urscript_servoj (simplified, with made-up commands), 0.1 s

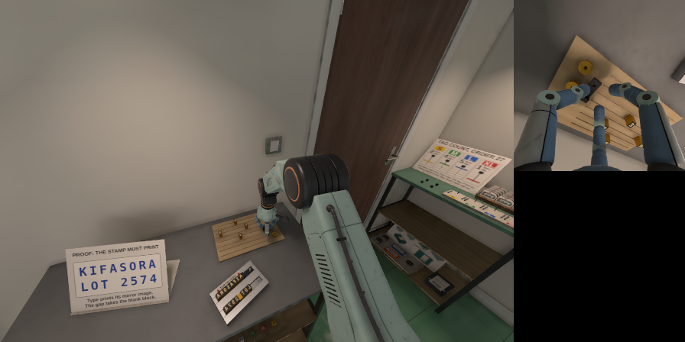R joints 6 40 88 1 45 -104, 554 -63 65, 1 0 -100, -12 99 0, 34, tips 0 -25 147, 22 12 147, -22 12 146. Torso joints 301. Base. Camera 54 178 726, 80 -31 -52, -36 -93 0
servoj([0.1124, 0.7043, 1.5315, 0.0216, 0.7937, -1.8130])
rq_move(194)
set_thumb([0.000, -0.025, 0.147])
set_index([0.022, 0.012, 0.147])
set_middle([-0.022, 0.012, 0.146])
set_torso([0.301])
set_base([0.000, 0.000, 0.0000])

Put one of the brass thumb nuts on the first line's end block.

servoj([0.1560, 0.7888, 1.3821, 0.0291, 0.8681, -1.8092])
rq_move(196)
set_thumb([0.000, -0.024, 0.147])
set_index([0.022, 0.012, 0.146])
